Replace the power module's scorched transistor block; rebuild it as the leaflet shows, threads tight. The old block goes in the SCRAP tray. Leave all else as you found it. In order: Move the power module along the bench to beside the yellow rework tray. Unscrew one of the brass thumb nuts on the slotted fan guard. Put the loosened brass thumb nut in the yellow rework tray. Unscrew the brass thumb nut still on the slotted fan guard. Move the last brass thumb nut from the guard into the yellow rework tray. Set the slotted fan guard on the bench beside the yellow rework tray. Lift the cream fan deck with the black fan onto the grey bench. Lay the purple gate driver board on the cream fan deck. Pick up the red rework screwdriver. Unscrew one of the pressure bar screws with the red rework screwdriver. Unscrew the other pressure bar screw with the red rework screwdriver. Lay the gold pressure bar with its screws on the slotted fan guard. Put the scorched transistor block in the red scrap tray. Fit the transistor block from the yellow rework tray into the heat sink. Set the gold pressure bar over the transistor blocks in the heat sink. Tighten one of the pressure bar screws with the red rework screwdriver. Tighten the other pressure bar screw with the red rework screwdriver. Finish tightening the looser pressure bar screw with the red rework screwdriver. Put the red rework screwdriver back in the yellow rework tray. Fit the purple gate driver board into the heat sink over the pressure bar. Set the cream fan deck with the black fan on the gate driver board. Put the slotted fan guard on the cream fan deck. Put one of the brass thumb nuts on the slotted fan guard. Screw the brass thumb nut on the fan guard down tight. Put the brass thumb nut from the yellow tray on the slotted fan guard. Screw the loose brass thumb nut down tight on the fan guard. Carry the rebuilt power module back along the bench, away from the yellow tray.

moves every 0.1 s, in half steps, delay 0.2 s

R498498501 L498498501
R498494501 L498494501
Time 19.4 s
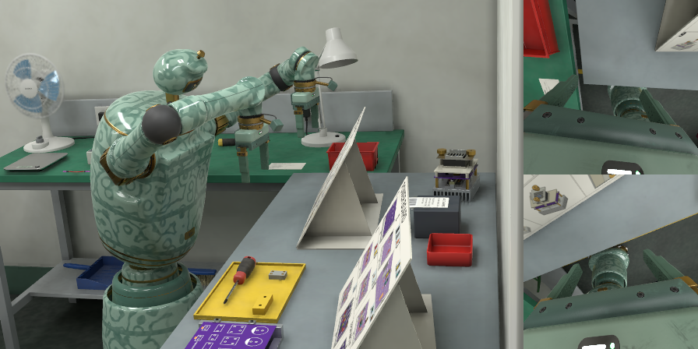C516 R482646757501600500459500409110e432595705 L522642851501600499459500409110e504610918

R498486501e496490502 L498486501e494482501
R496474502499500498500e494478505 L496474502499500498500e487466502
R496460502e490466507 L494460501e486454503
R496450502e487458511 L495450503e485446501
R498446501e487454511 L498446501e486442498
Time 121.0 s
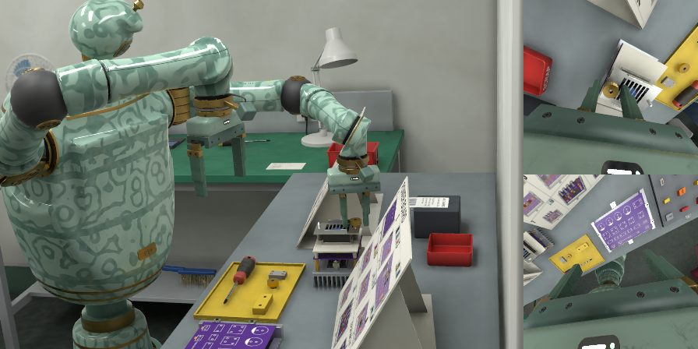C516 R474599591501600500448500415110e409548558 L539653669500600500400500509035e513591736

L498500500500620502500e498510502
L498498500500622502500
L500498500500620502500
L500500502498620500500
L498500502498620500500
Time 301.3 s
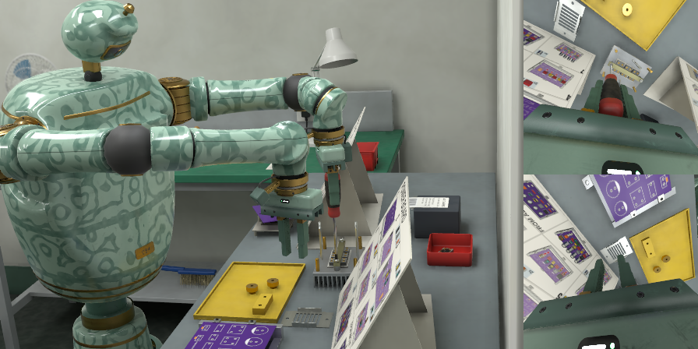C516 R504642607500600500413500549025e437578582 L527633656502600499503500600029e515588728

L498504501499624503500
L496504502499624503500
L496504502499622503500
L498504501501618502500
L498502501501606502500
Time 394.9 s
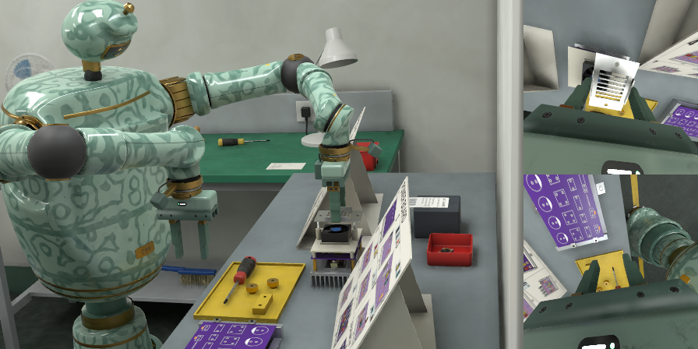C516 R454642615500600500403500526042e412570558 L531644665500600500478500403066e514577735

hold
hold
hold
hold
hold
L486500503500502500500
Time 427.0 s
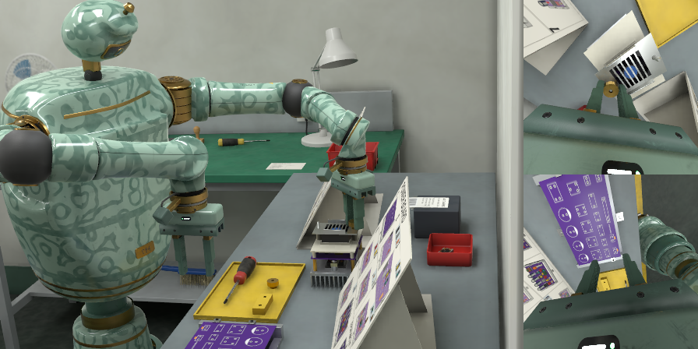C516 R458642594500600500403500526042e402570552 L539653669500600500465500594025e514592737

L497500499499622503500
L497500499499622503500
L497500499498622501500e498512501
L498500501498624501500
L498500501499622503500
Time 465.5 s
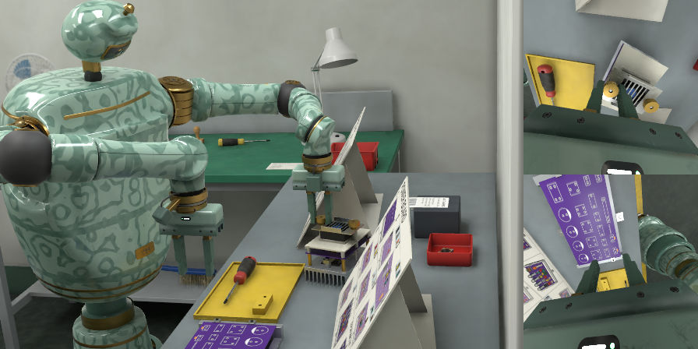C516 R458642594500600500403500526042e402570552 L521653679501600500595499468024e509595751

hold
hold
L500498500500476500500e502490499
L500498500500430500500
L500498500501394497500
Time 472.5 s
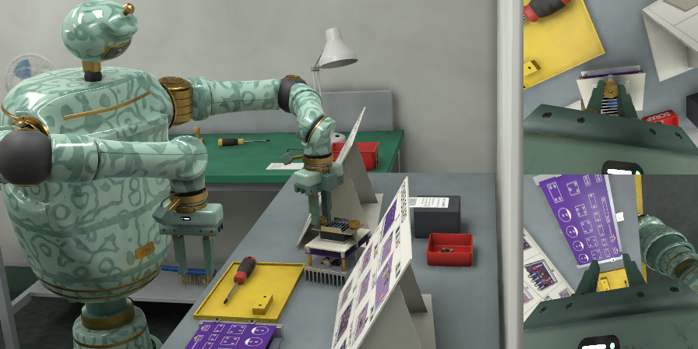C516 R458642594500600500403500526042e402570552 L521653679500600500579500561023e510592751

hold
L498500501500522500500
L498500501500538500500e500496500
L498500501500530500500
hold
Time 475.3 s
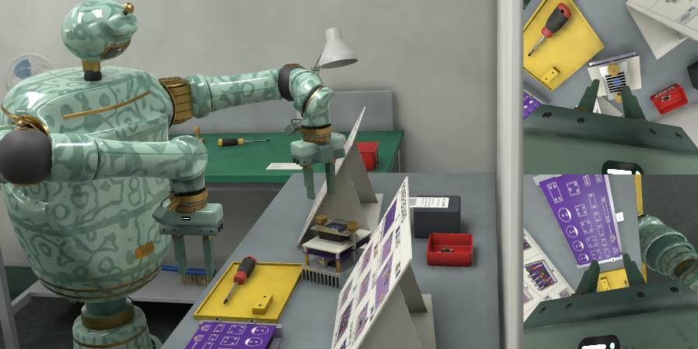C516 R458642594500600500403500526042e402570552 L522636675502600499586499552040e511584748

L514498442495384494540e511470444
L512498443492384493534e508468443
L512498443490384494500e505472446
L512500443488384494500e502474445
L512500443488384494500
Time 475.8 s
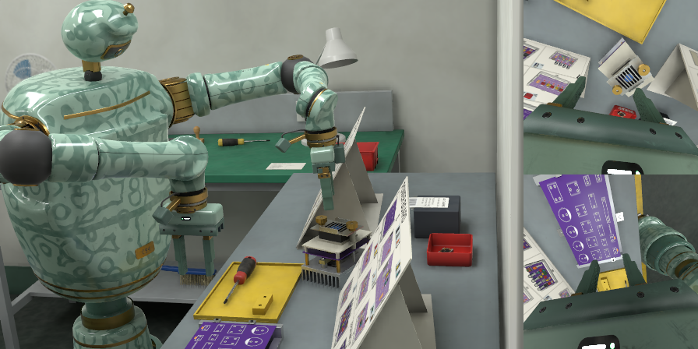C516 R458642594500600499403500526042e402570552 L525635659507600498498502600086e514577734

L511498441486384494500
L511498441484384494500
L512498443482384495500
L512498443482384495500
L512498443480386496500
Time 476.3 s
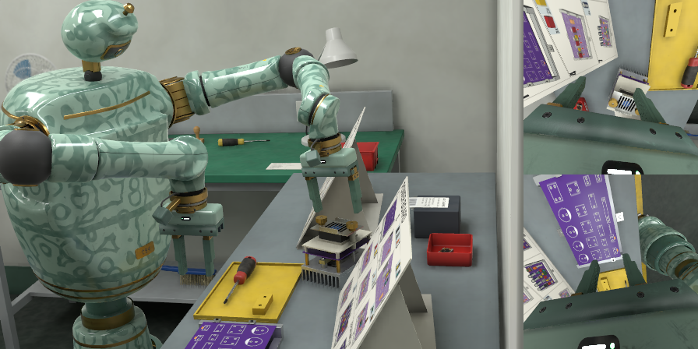C516 R458642594500600500403500526042e402570552 L528635644513599497413513547086e514570719

L511498441479388497500
L511498446479394497500e482478440
L509498458483414497500
L506498471488440497500
L502498486493468499500
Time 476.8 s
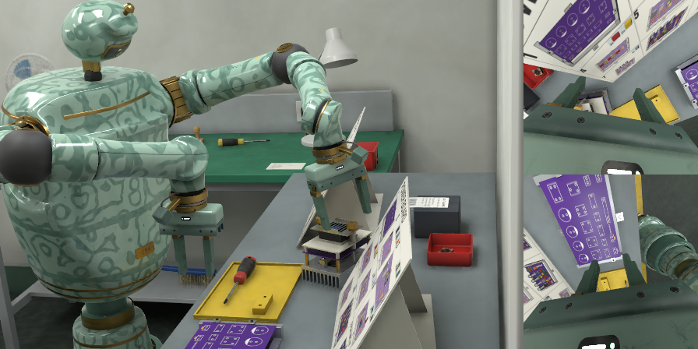C516 R458642594500600500403500526042e402570552 L532635629519598496415514450086e510565703

L500498496
hold
hold
B499501499
B497505496
B494510493
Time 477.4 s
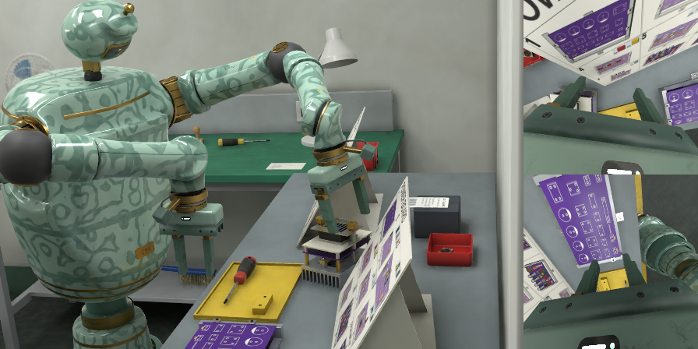C516 R458642594500600500403500526042e402570552 L532635626520598495427512433086e508564698

B491516489
B488522485
B485527481
B483532478
B480536476
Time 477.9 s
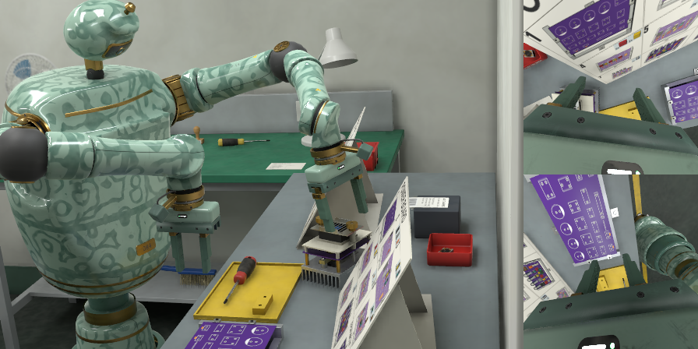C516 R456642599500600500404500529042e398570559 L531635629520598495424512436086e510564702

B478540473
B477543471
B475547468
B474549467
B473550467
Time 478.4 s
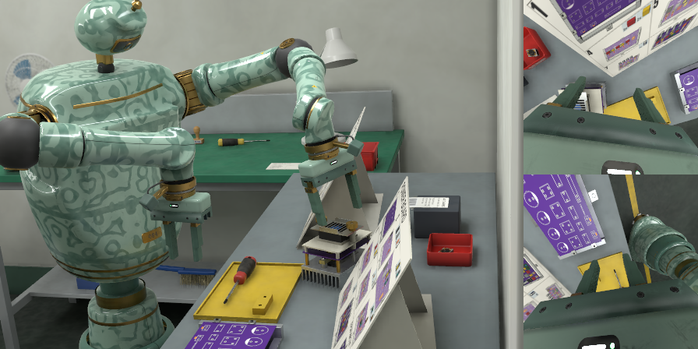C516 R451642615500600500407500537042e389570581 L528635638519598493419512443086e514564712

B473550466
B473551465
B474550466
B474549467
B475546469
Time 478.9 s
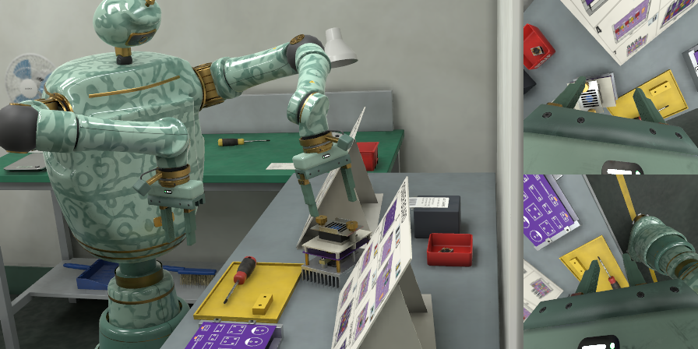C516 R446642638500600500412500548042e381570611 L526635651518598491412512453086e520564726

B476544471
B478540473
B480536475
B482532478
B485527482
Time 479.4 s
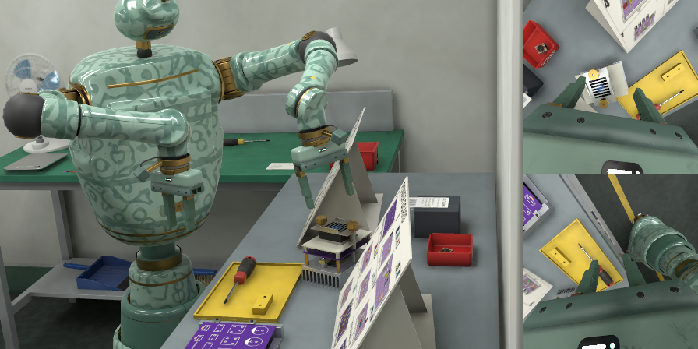C516 R444642658500600500418500558042e377570639 L525635663517598489408512463086e528564738

B488522485
B491517489
B494511492
B497505496
hold
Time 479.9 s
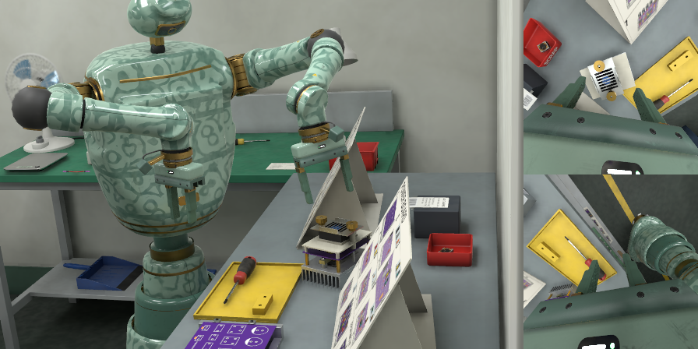C516 R444642670500600500422500563042e376570655 L525635669516598488406512469086e533564745

hold
hold
hold
L503502505496478502500
L508506506492454506500
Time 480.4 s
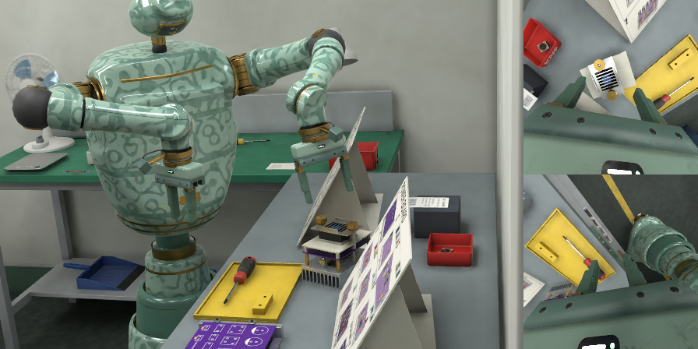C516 R444642671500600500423500563042e375570657 L525635670516598488405512470086e533564745

L514512511488430508500
L515520513485418508500
L512538510489438507500
L505552507495470503500
L500550503
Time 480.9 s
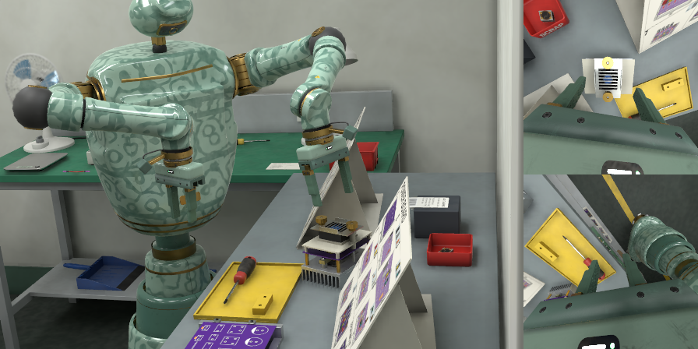C516 R444642671500600500423500563042e375570656 L528637672517598487428503431086e534562746

L499534502
L499514502
L499504502
hold
hold
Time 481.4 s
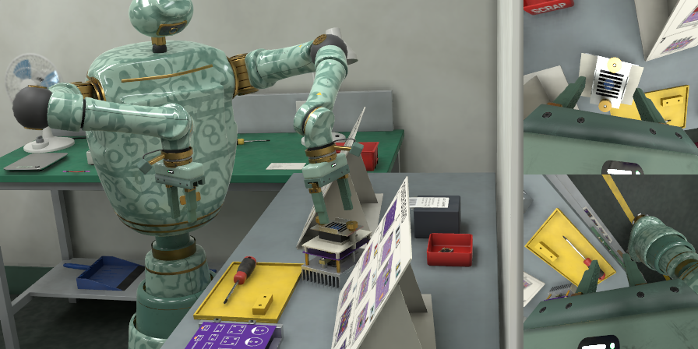C516 R444642671500600500423500563042e375570656 L529648672517598487438500422086e534567745

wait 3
L502498501
hold
hold
L499498502
hold
L499500502
L500510503
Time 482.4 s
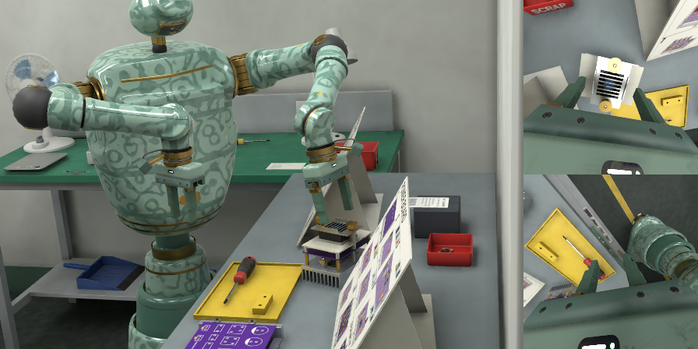C516 R444642671500600500423500563042e375570657 L529647672517598487438500422086e535567745

L500524503500498500500
L500530503e507528501
L500528503
L500528503
L499526502
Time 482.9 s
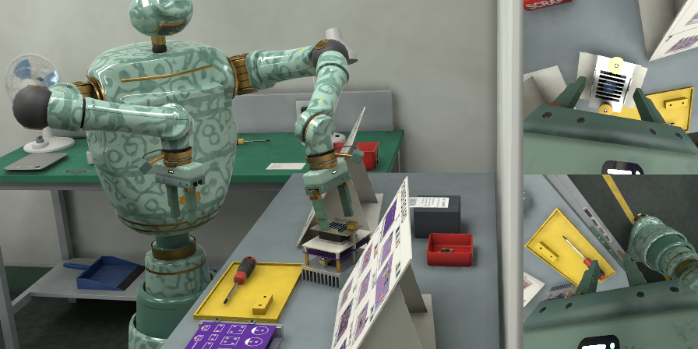C516 R444642671500600500423500563042e375570657 L529652673517598487438500421086e535570745

L500514500
hold
hold
hold
L499500502500500500460
L499500502500500500460
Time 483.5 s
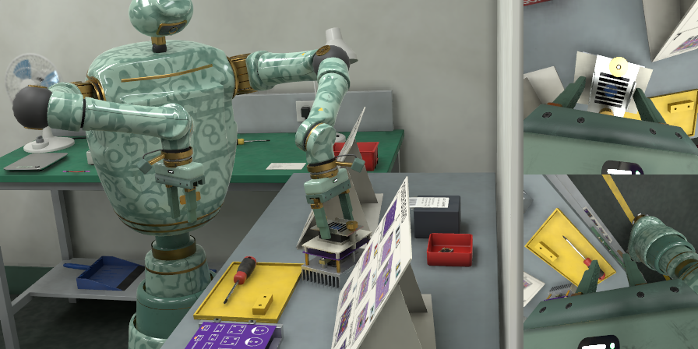C516 R444642671500600500423500563042e375570657 L529657673517598487438500421086e535574744

L500500500500500500460
L502500501500500500490
L502490501500500500490
L502472501500500500490
L507448498500498500500
L517426496497494500500
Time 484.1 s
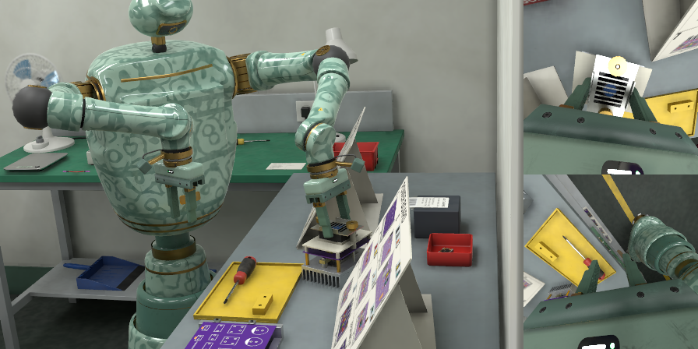C516 R444642671500600500423500563042e375570657 L529657673517598487438500421066e535574744

L531410494497490500500
L546410491498486499500
L564420485497480497500
L578434481497476497500
L588444487500476497500
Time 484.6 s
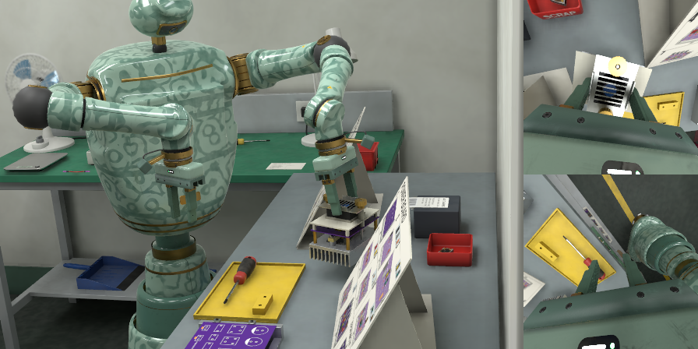C516 R444642671500600500423500563042e375570657 L535642672516598489444500417066e536567747

L591450500500476497500
L585456526498480496500
Re498500499 L571464559497486497500e533480548
L558474587498492499500e548470576
L542482603500496500500
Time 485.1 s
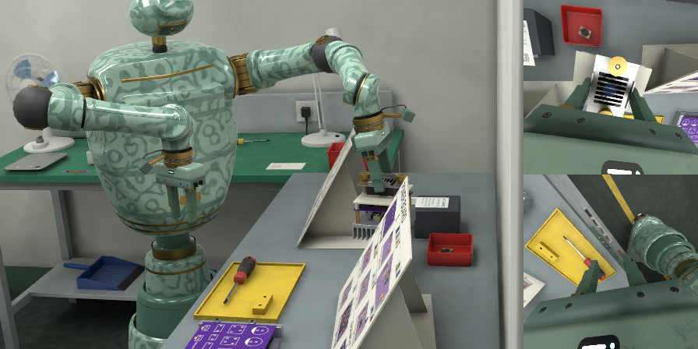C516 R444642671500600500423500563042e375570657 L558630671519598493462500408066e536567746

L533488608e554490604
L528490607
L528490607
L527488608
L529488610
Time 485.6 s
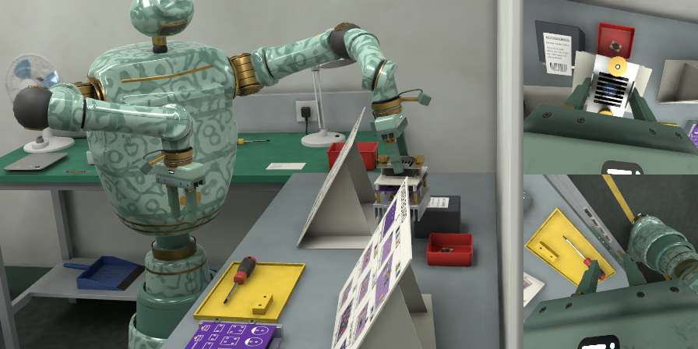C516 R444642671500600500423500563042e375570656 L570628696520598493465500406066e549564771

L530490608
L528490607
L528490607e505538600
L528490607
L531490606500500500500
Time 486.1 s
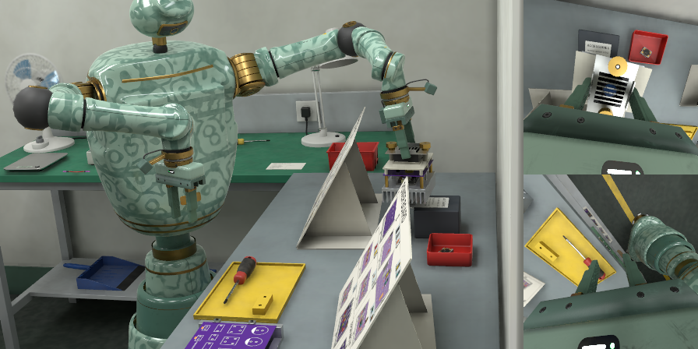C516 R445642671500600500423500563042e375570656 L579628724520598493465500406066e555567799

L530490605
L530490605
L535492605
L544492601501502498500
L550496596
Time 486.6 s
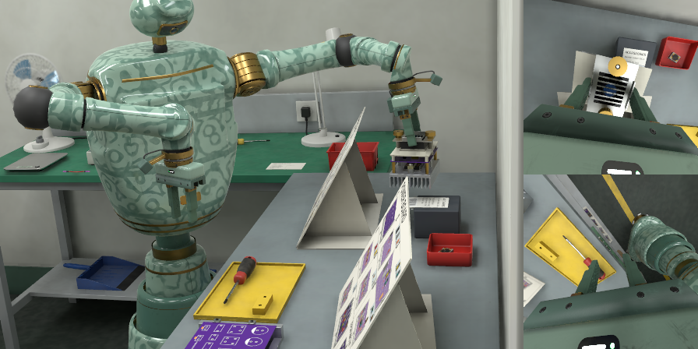C516 R445642671500600500423500563042e375570656 L588628751519598493465500406066e552578823

L555496587500502500500
L560500581500504500500
L565500575
L569502570501504498500
L573502566501504498500
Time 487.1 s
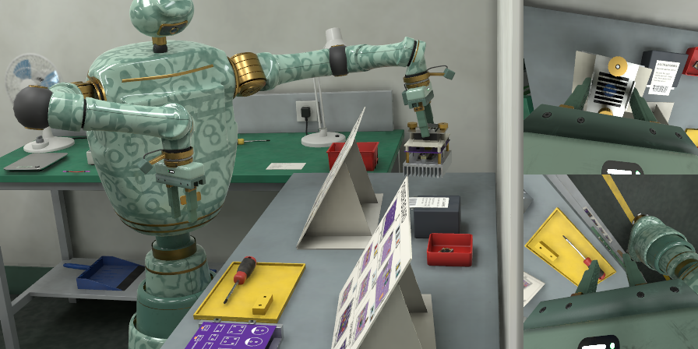C516 R445642671500600500423500563042e375570656 L602630775518598492463499407066e546587835

L570506560501504498500
L563516555501504498500
L550528544500504500500
L530542527
L511548512
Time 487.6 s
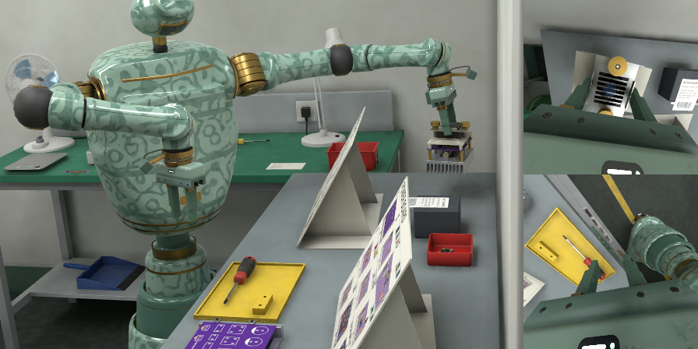C516 R445642671500600500423500563042e375570656 L621635792519598491460500408066e548585833

L500552503501500498500
L496546499
L496536499
L497524497
L497514497
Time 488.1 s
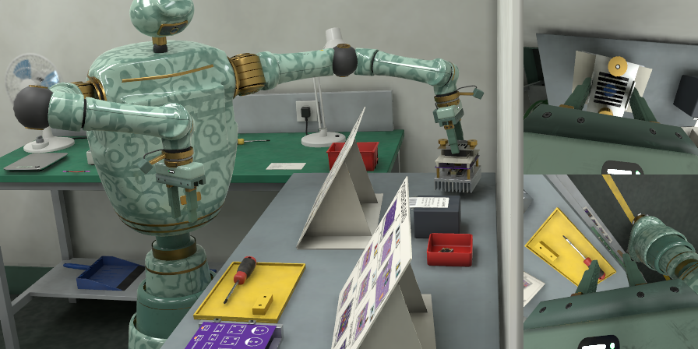C516 R445642671500600500423500563042e375570656 L626651796519598491459500409066e549586830

L496504499
hold
L497500500500500500520
hold
hold
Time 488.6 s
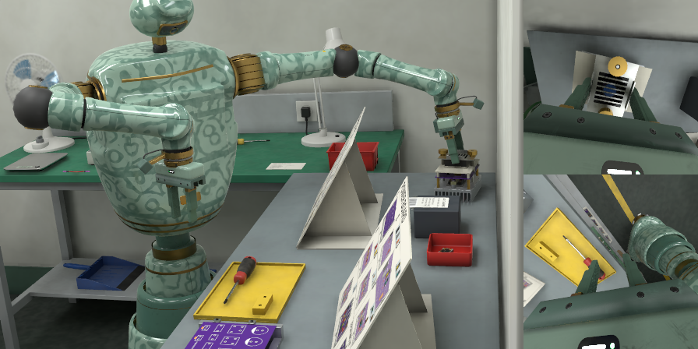C516 R444642671500600500423500563042e375570656 L626657796519598492459500409066e550586828

hold
hold
hold
hold
L499472502
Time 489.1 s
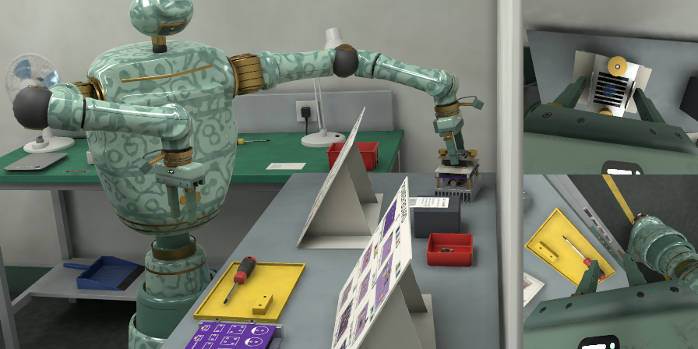C516 R444642671500600500423500563042e375570656 L626657796519598492459500409086e550586828

L500444500
L500424500
L497414500
L491410498
L481412497
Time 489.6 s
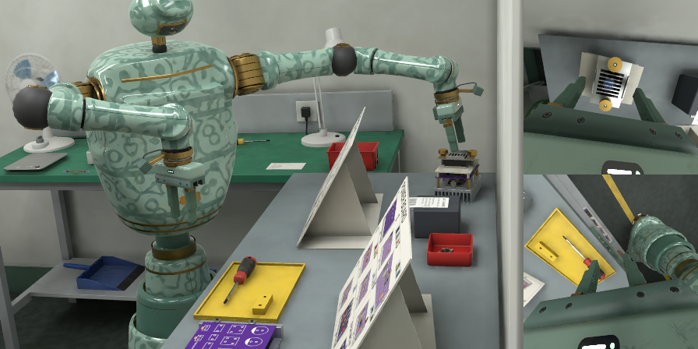C516 R444642671500600500423500563042e375570656 L626645796519598492459500409086e549585830

L460414495
L441416496
L427424494
L423432493500502503524
L433446494
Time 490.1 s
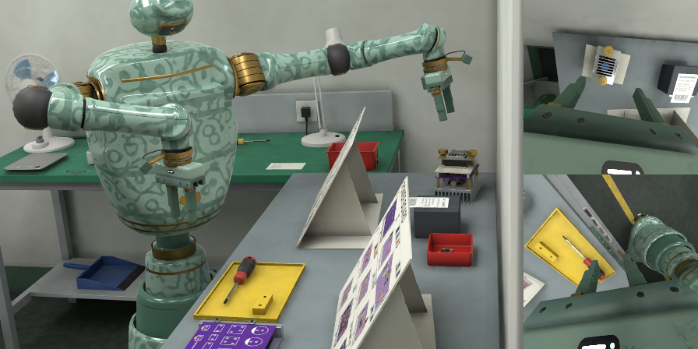C516 R444642671500600500423500563042e375570656 L616622795520598491459500409086e546586836

L450462495e488512511
L471480497502500501500
hold
hold
hold
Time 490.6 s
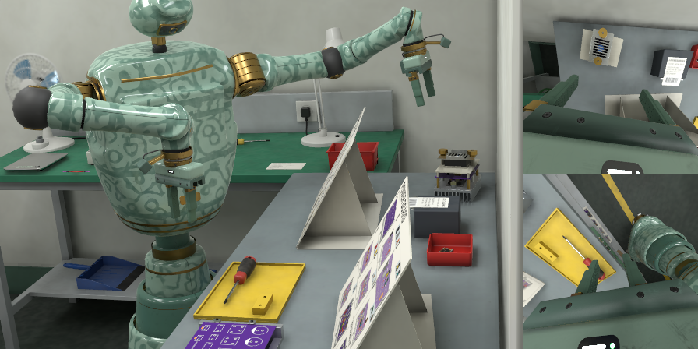C516 R444642671500600500423500563042e375570656 L603612794520598492459501409110e542589842

hold
hold
hold
L498500499
hold
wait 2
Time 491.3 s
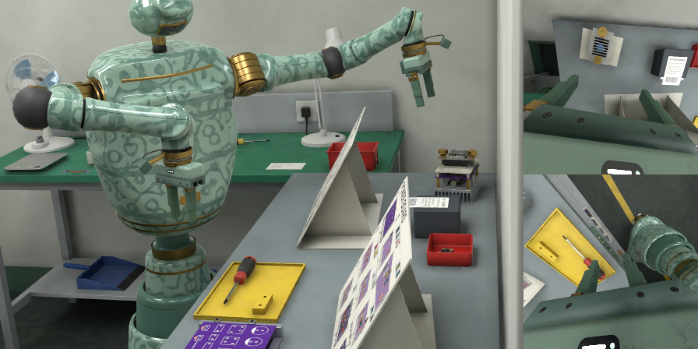C516 R444642671500600500423500563042e375570656 L603612794519598492459501409110e542589842

hold
hold
hold
hold
hold
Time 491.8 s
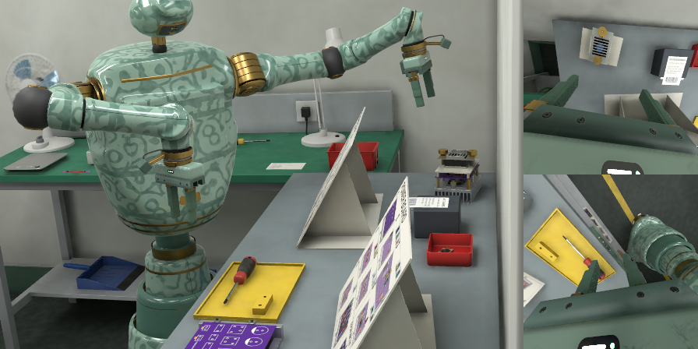C516 R444642671500600500423500563042e375570656 L603612794519598492458501409110e542589842

hold
hold
hold
hold
hold
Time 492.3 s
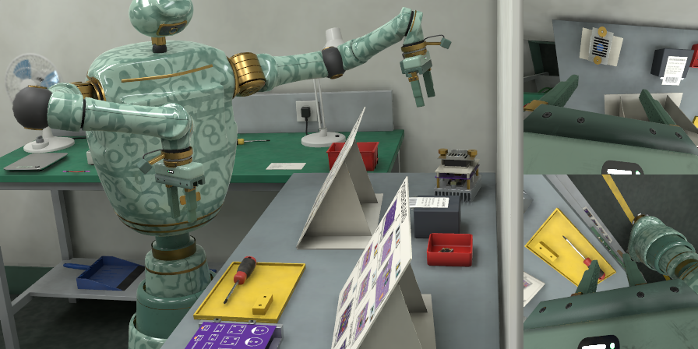C516 R444642671500600500423500563042e375570656 L603612794519598492458501409110e542589842

done
